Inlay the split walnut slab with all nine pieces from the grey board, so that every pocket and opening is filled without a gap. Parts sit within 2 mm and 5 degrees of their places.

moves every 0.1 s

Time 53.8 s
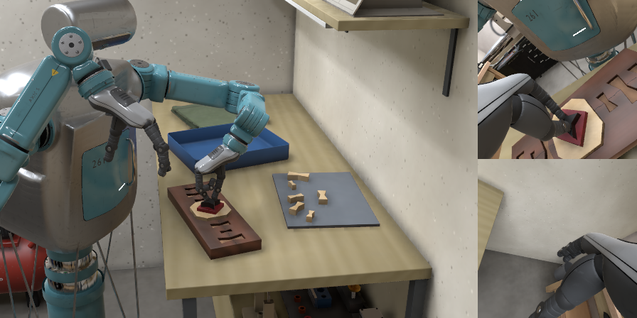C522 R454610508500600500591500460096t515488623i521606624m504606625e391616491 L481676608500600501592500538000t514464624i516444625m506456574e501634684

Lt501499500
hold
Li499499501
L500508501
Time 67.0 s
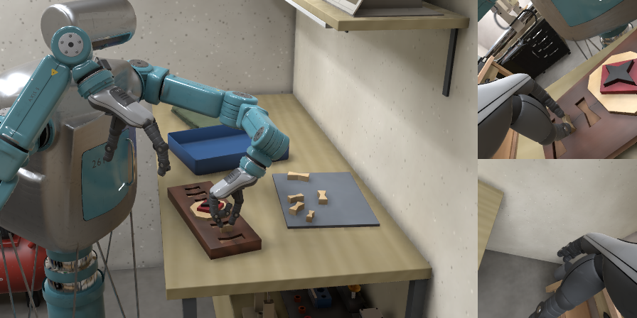C522 R454610508500600500591500460096t515488623i521606624m504606625e391616491 L492680583500600500592500538004t515467624i516439626m506457574e499635656

L500516502i501509498m500500497
L500518503t501492498i501510497
L500519503502500501500t501491498i502511497m501500497
Lt501491498i502512496m501500497
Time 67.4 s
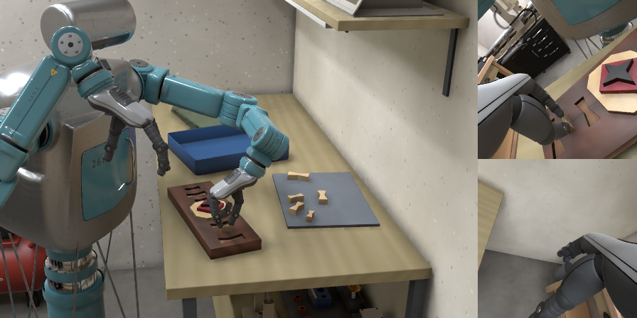C522 R454610508500600500591500460096t515488623i521606624m504606625e391616491 L492680583500600500592500539003t515466623i515439626m506457571e499635657

Lt501490498i502514496m500500497
Lt502489498i503515495m500500497
Lt502488497m500500497
Lt502487497i503516494m500500497
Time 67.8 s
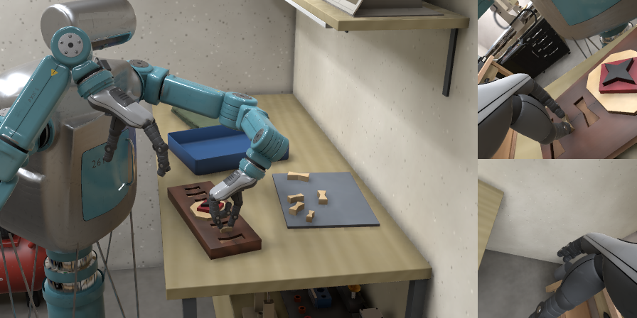C522 R454610508500600500591500459096t515488623i521606624m504606625e391616491 L492681583500600500592500538003t515466624i516440625m507457567e499636656

L501516503t502485495i502516494
Lt502484495i502517494m500499498
Lt502482494i503517494m500499498
hold
hold
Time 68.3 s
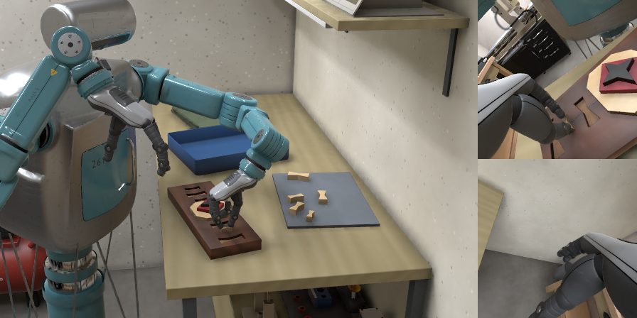C522 R454610508500600500591500460096t515488623i521606624m504606625e391616491 L492681583499600500592501538004t515467624i517442625m507455564e499636656

L505502504502498500500t502485495i502513495
L510490505502496500500t500497498i500501498m500501503e503490505
L522488510501490499500t500513500i499487500m500501505
L532491515500485499500t499521502i498480501m500501509
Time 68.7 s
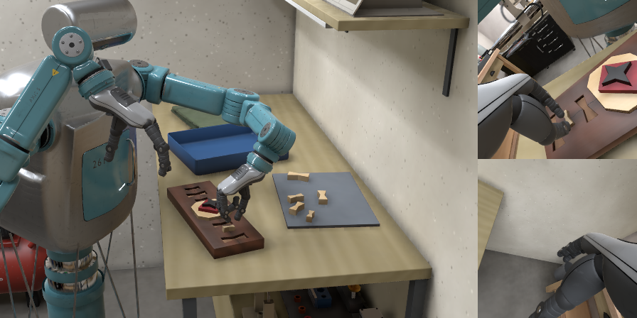C522 R454610508500600500591500460096t515488623i521606624m504606625e392616491 L498678586500600501588500548008t515470623i516436625m507457568e500633659

L537498518499483500500
L539500517499482500500
L539501518500482500500i500497500m500500502
L538500518500482500500
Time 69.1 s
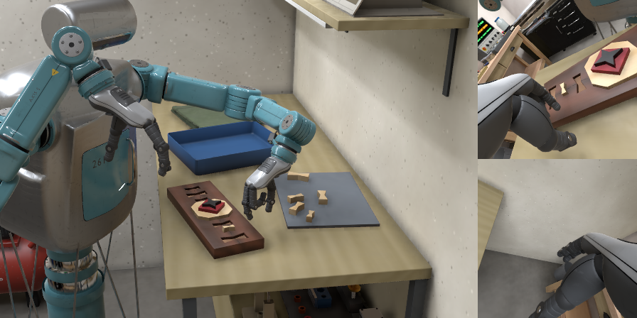C522 R454610508500600500591500460096t515488623i521606624m504606625e392616491 L514678593499600500573500569029t515484625i515423625m507457574e501633668

L538501518499482500500
L538501517499482500500
L538500517500482500500e501495511
L538500518500483500500e501494509
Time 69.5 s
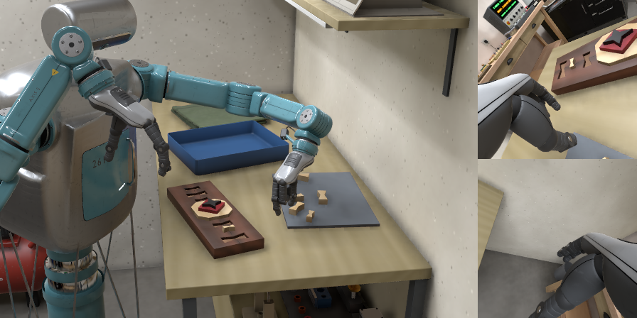C522 R454610508500600500591500460096t515488623i521606624m504606625e391616491 L530678601499600499552501585029t515484625i515423625m507457574e502632674

L538500517499483499500e501495507
L537501517499483500500
L530504513500486500500
L520508509500490500500
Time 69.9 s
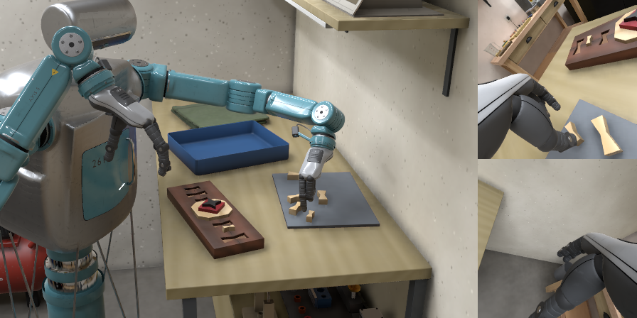C522 R454610508500600500591500460096t515488623i521606624m504606625e391616491 L543678607499600498534502594029t515484625i515423625m507457574e502631675

L509507504500495499500
L503503502500498499500
hold
hold
hold
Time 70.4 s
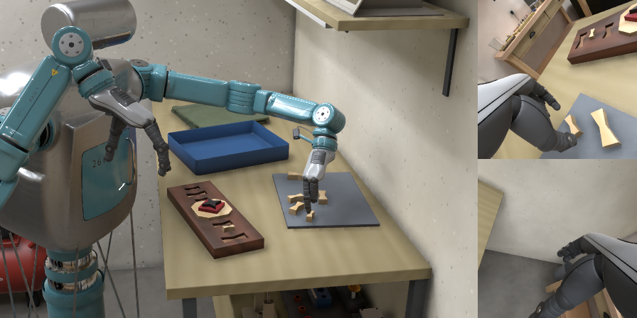C522 R454610508500600500591500460096t515488623i521606624m504606625e391616491 L545680608499600498529502596029t515484625i515423625m507457574e502631676

L500508499
L500515499
L500516499
L500513500
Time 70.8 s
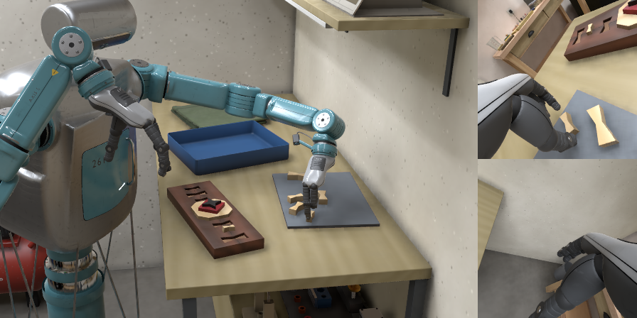C522 R454610508500600500591500460096t515488623i521606624m504606625e391616491 L545685607499600498529502596029t515484625i515423625m507457574e502634675

L499508500
hold
hold
hold
Lt500492500i500506500
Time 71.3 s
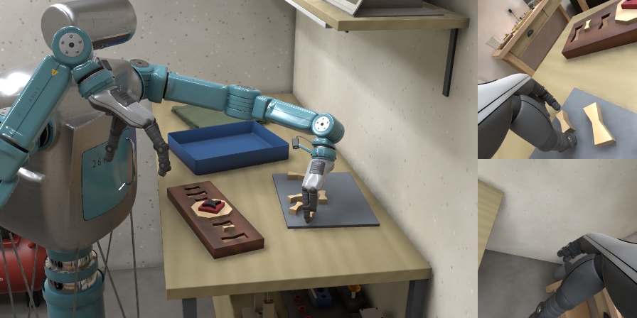C522 R454610508500600500591500460096t515488623i521606624m504606625e391616491 L545687607500600498529502596029t515484625i515423625m507457574e501635675

Lt500486500i500511500
Lt500486500i500512500
Li500510500
Lt501494498i501507498m500500499
Lt501487496i502514496m500500497
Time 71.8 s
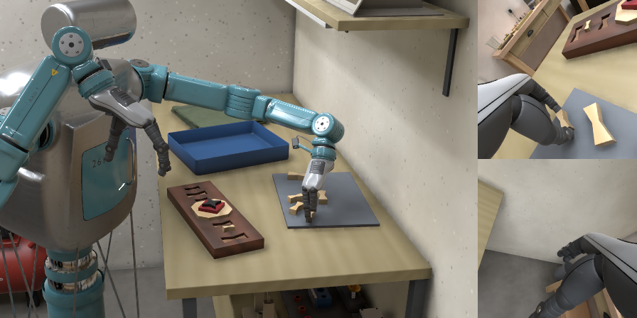C522 R454610508500600500591500460096t515488623i521606624m504606625e391616491 L545687607500600498529502596017t515475626i514430626m507457574e501635675

Lt502481494i503518494
Lt502481494m500500497
Lt502479494i503519495m500500497
Lm500500497
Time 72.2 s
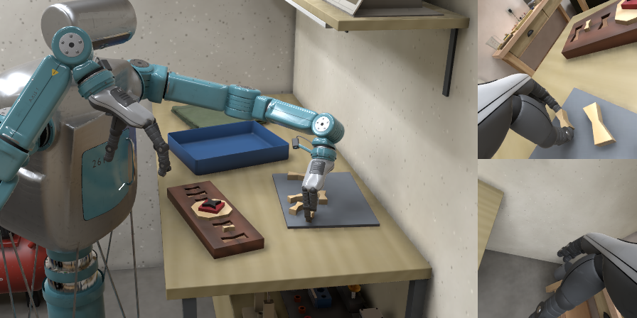C522 R454610508500600500591500460096t515488623i521606624m504606625e391616491 L545687608500600498529502596016t515474625i516431625m507457570e501635675

Lm500500497
hold
Li502520494m500500497
hold
L500498500m500500497
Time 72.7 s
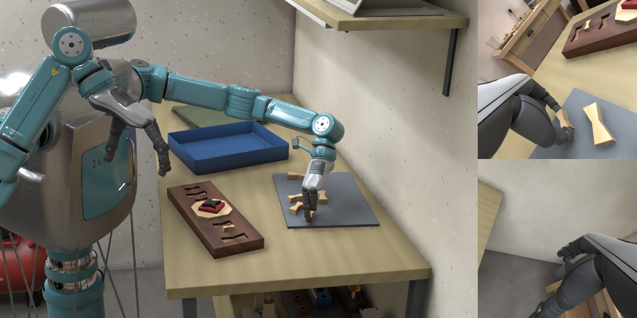C522 R454610508500600500591500460096t515488623i521606624m504606625e391616491 L545687607499600498529502596016t515474625i515431626m507457566e501635675

L500495500
L500487501500501500500
L498479501500503500500m500499499
L487472503500508500500
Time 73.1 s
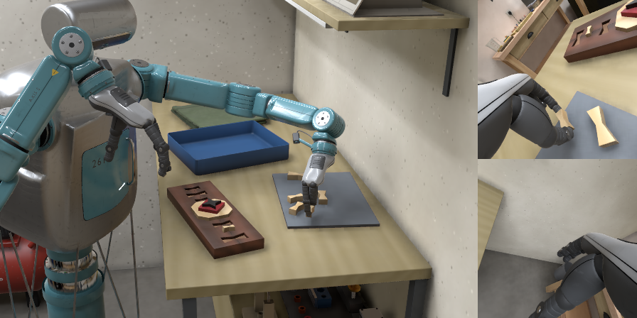C522 R454610508500600500591500460096t515488623i521606624m504606625e391616491 L545682608500600498531502595016t515474625i515431625m507457564e502633676

L473470507500512500500e502488521
L462477510500515500500e500492529
L454487512500515501500e498498530
L450496513500515501500e496503529
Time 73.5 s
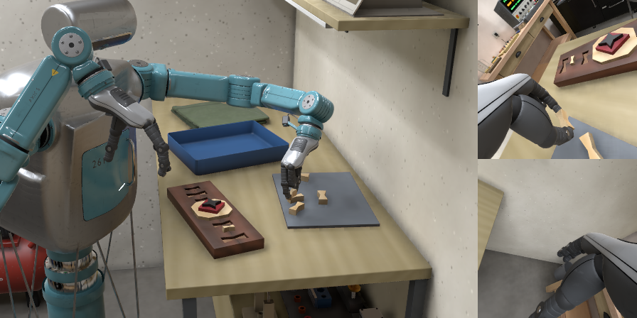C522 R454610508500600500591500460096t515488623i521606624m504606625e391616491 L530672611500600498549502587016t515474625i515431625m507456563e502630686

L450499513500516501500e494504527
L449501514500516501500e494504523
L450501513500516501500e494503520
L450500513500516501500
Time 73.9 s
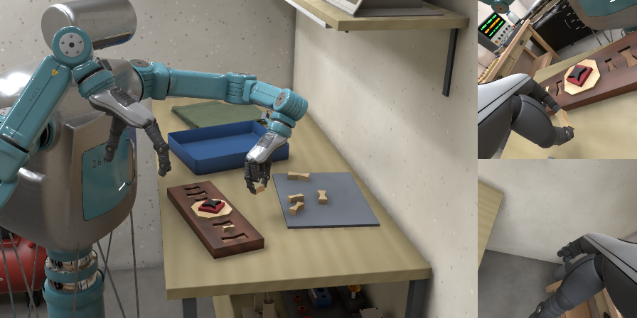C522 R454610508500600500591500460096t515488623i521606624m504606625e391616491 L509672617499600498567502574016t515474625i515431625m507456563e499631697

L449501513500516501500
L450501513500515501500
L450502512500515501500
L452507512500515501500e497503507
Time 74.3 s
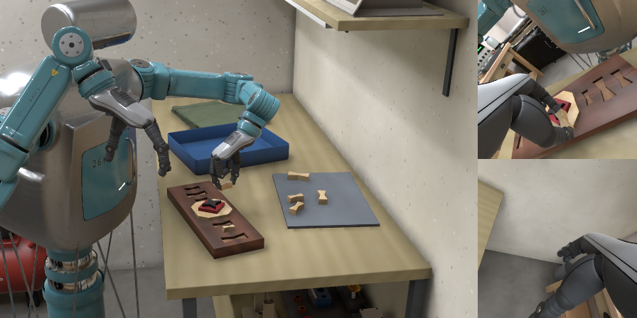C522 R454610508500600500591500460096t515488623i521606624m504606625e391616491 L488672622499600498582502557016t515474625i515431625m507456563e497632702

L457513511500515501500
L472518507500511501500
L487521503500507501500
L496516501
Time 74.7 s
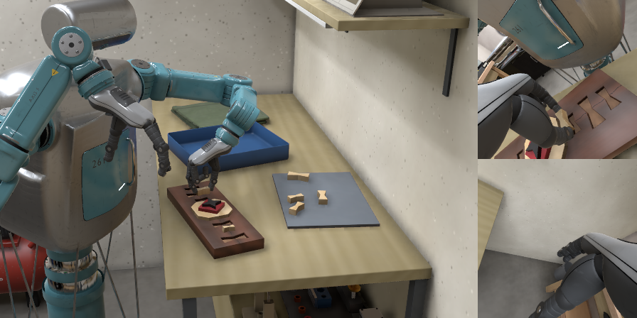C522 R454610508500600500591500460096t515488623i521606624m504606625e391616491 L475679625498600498590502543016t515474625i515431625m507456563e496636703

L499509500
hold
hold
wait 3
L500500500500501500500
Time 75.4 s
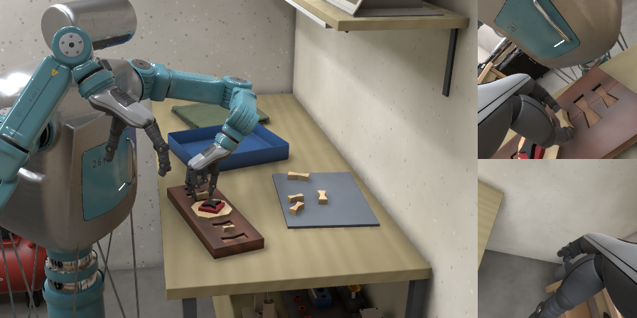C522 R454610508500600500591500460096t515488623i521606624m504606625e391616491 L475681625498600499591503542016t515474625i515431625m507456563e496637703

L500500501500502500500
hold
hold
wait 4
L500502500
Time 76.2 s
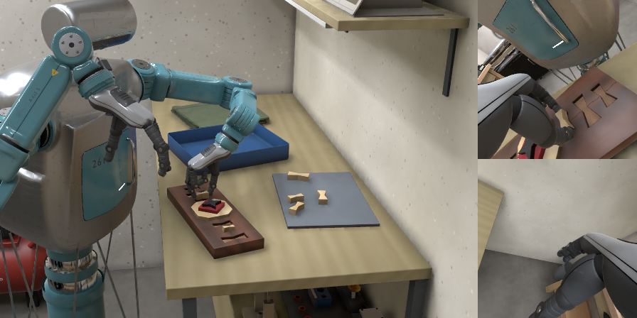C522 R454610508500600500591500460096t515488623i521606624m504606625e391616491 L475681625498600499591503541016t515474625i515431625m507456563e496637703

L500503500
L500503500
L500502500
L500502500
L500503500
hold
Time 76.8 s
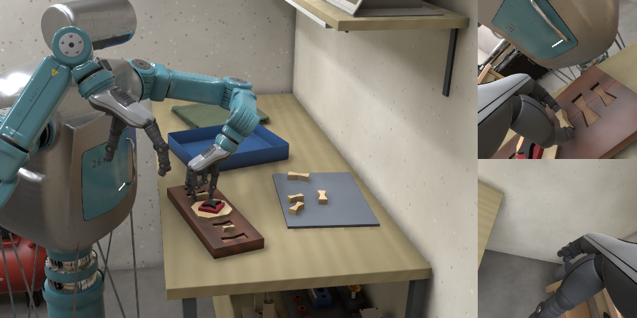C522 R454610508500600500591500460096t515488623i521606624m504606625e391616491 L475682625498600499591503541016t515475625i515431625m507456563e496637703

hold
L500501500t500490498i501510498
L500500500t500499500i500501500
L500499500t500501500i500499500
Lt500501500i500499500
Lt500502500i500498500
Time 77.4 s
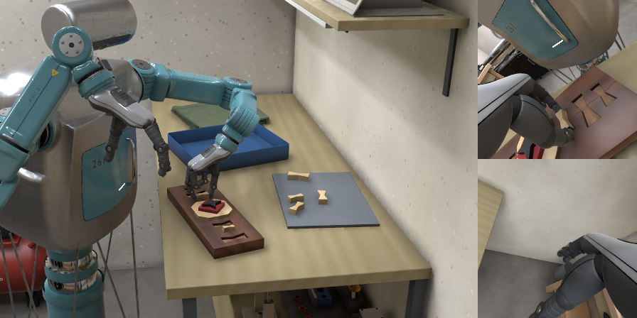C522 R454610508500600500591500460096t515488623i521606624m504606625e391616491 L475682625498600499591503541019t515476625i515429626m507456563e496637703

Lt500502500i500498500
L500497500t500509500i500492500m500501504
L500493500t500507500i500494500m500500506
L500491500m500500506
L500492500m499500506
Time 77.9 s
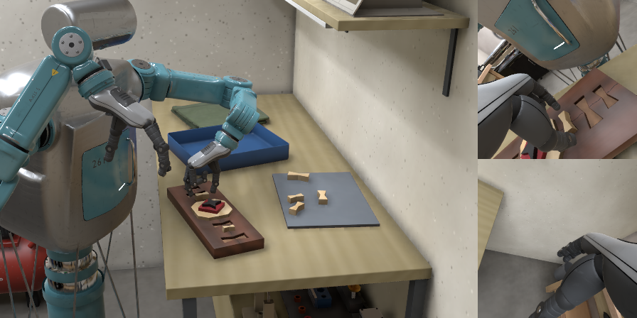C522 R454610508500600500591500460096t515488623i521606624m504606625e391616491 L475679625498600498591503541030t514484625i515422626m507456569e496636703

L500495500m499500505
hold
Lm500500502
Li500501500
hold
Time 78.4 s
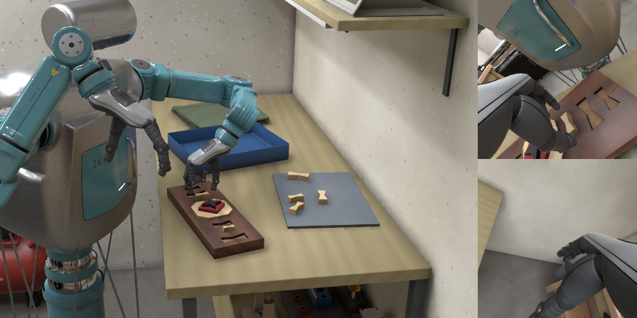C522 R454610508500600500591500460096t515488623i521606624m504606625e391616491 L475678625498600499591503541030t515485625i515422626m506457574e496636703

L500500500501500499500t500494500i500507500
L499500500501500498500t500488500i500512500
L499501499501500498500t500487500i500513500
L499503499t501488500
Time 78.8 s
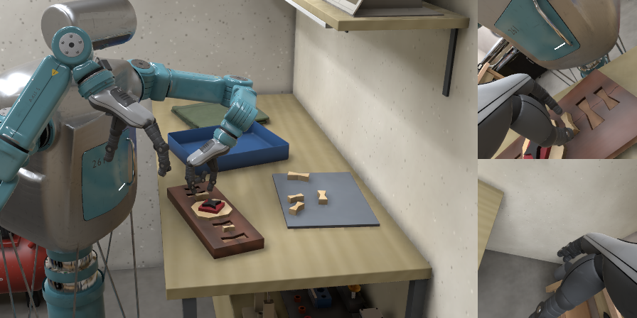C522 R454610508500600500591500460096t515488623i521606624m504606625e391616491 L475678625500600500591500541016t515475625i515432626m506457574e496635702

L500505500t501495499i501507499
L500508502t500495500
L500510502501500500500t500496499i501507499
L500512502t500495498i501508498m500500498
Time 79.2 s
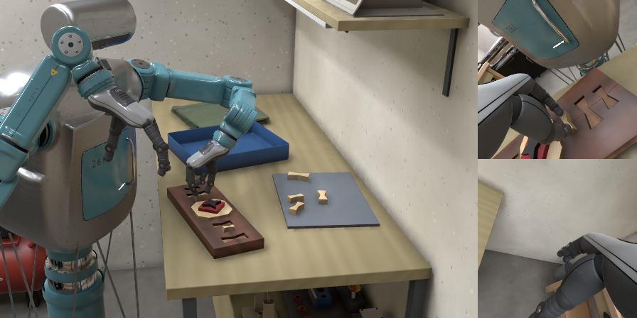C522 R454610508500600500591500460096t515488623i521606624m504606625e391616491 L475680625500600500591500541007t515469625i515436626m506457574e496636702

L500515502t501495498i501509498m500500497
L501516503
L501516504m500500497
L501515503502500500500e499502501
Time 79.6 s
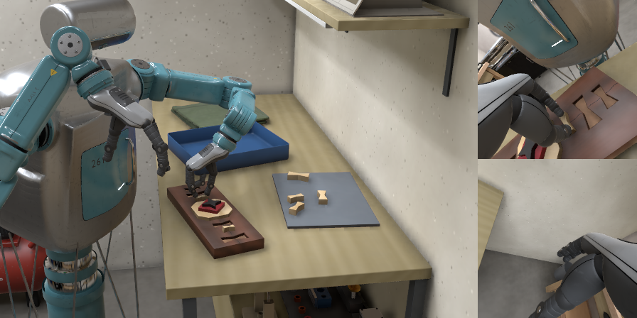C522 R454610508500600500591500460096t515488623i521606624m504606625e391616491 L474681625500600499591500541008t514470624i515437625m506456570e496637703

hold
hold
hold
L502498502t501495499i501506498
L505483501t501504500i500496500m500500502
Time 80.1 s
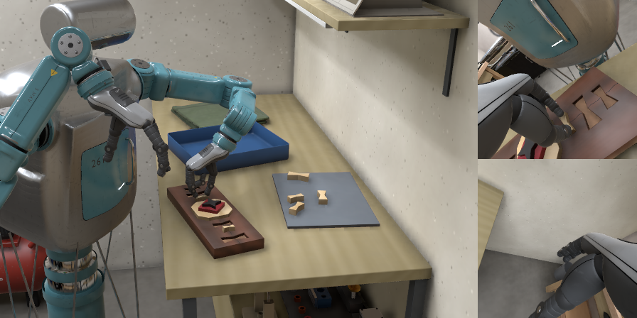C522 R454611508500600500591500459096t515488623i521606624m504606625e391616491 L474681626500600501591500541007t515469624i515437626m506456570e496636702

L520477501t501515501i500486500
L535482503500500500500t500520501i499479501m500500502
L546492505m500500502
L550498506499500500500t500507500m500500503
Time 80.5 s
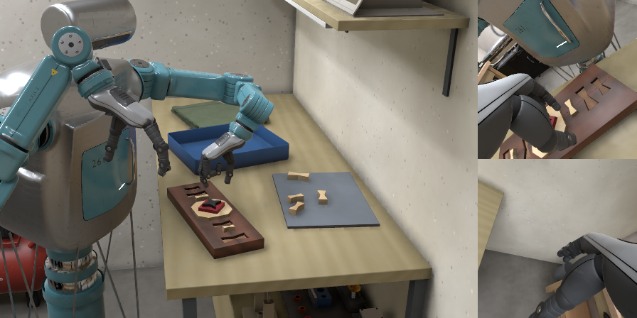C522 R454610508500600500591500460096t515488623i521606624m504606625e391616491 L487674627499600501591500541031t515485624i515422625m506457572e497633701

L550500507e504495493
L549500507500500500500e505494489
L550500506e506495484
L550501506500500500500e506495480
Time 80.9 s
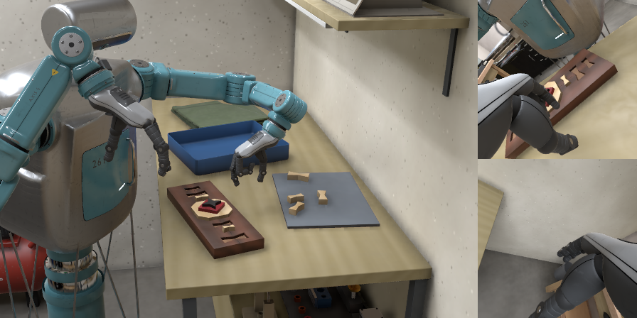C522 R454610508500600500591500460096t515488623i521606624m504606625e391616491 L508674630498600500591501541034t515487624i515419625m506457574e499631697

L550501506
L550501506
L548504505500501499500
L544508504
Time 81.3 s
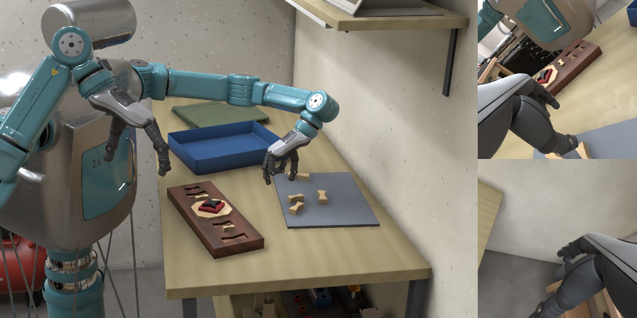C522 R454610508500600500591500460096t515488623i521606624m504606625e391616491 L529674633498600499591502540034t515487624i515419625m506456574e502629684

L530513503500500499500
L516517502
L506513502
L502506500
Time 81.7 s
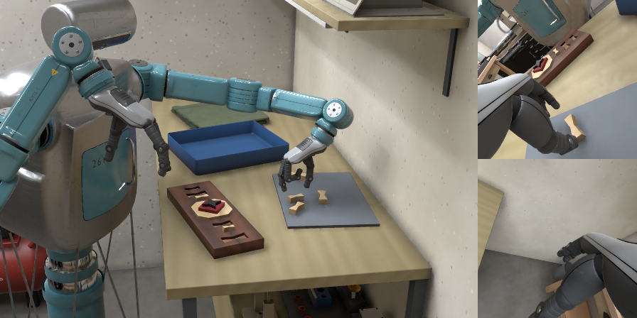C522 R454610508500600500591500460096t515488623i521606624m504606625e391616491 L538679634498600499591503541034t515487624i515419625m506456574e502629674

hold
hold
L500500500
L500503500
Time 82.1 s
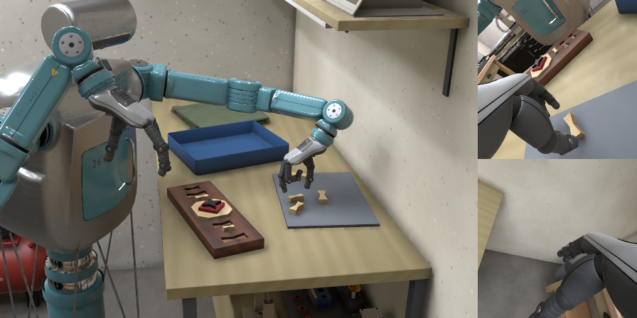C522 R454610508500600500591500460096t515488623i521606624m504606625e391616491 L538680634498600499591502540034t515487624i515419625m506456574e502629674

L500510500
L500515500
L500515500
L500511500
